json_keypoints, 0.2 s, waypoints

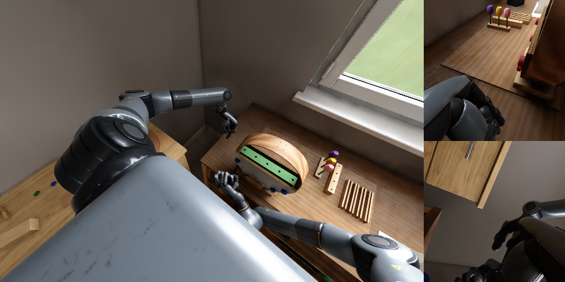R 328 135 106, 84 53 -6, -47 78 41, 19, tips 17 22 107, 26 71 109, 6 44 75, -13 40 67. L 491 256 104, -55 -18 -82, -66 70 28, 0, tips 24 -44 81, 24 -48 124, 6 -44 75, -13 -40 67. Base. Head 40 58. Camera 104 45 735, 41 34 -84, 64 -77 0
{"right": {"points": [226.6, 70.6, 113.1, 337.0, 119.3, 97.9, 318.7, 149.9, 114.0], "thumb": [16.9, 21.8, 107.3], "index": [26.2, 71.3, 109.2], "middle": [5.6, 43.5, 74.8], "ring": [-13.1, 40.2, 66.6]}, "left": {"points": [556.1, 277.9, 202.2, 484.1, 263.1, 106.9, 497.2, 249.1, 101.2], "thumb": [23.7, -44.3, 80.6], "index": [23.5, -47.6, 124.0], "middle": [5.6, -43.6, 75.2], "ring": [-13.1, -40.0, 67.0]}, "base": [0.0, 0.0, 0.000], "head": [0.691, 1.005]}

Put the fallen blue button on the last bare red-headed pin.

{"right": {"points": [227.3, 69.0, 120.4, 336.6, 114.7, 92.7, 320.1, 147.0, 109.9], "thumb": [16.9, 20.8, 108.3], "index": [26.1, 71.6, 109.2], "middle": [5.6, 43.5, 74.9], "ring": [-13.1, 40.2, 66.7]}, "left": {"points": [556.2, 277.8, 202.3, 484.2, 263.0, 106.9, 497.3, 249.0, 101.3], "thumb": [24.5, -43.8, 80.3], "index": [23.4, -46.8, 124.0], "middle": [5.6, -43.3, 75.5], "ring": [-13.0, -40.0, 66.9]}}
